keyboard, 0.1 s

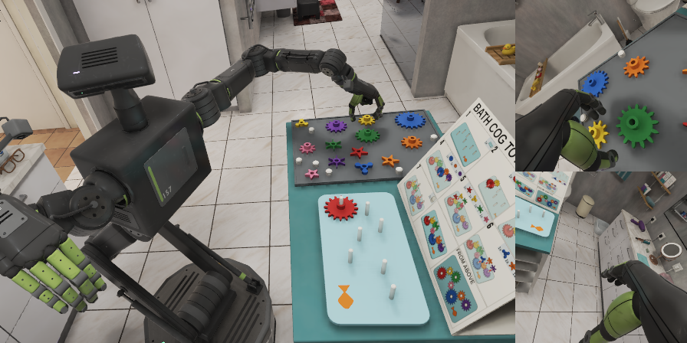R -319 404 300, 0 100 0, 88 0 -47, 96, tips 15 -12 123, 21 106 124, 4 106 125, -13 107 122, -28 104 102. L 266 680 1033, -1 100 1, -100 -1 -10, 58, tips 15 -11 124, 24 -83 125, 6 -83 125, -10 -40 66, -21 -39 60. Base. Camera 738, -8 64 76, 99 12 0

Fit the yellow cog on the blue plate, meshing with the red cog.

L> d5 f2 w12 q1
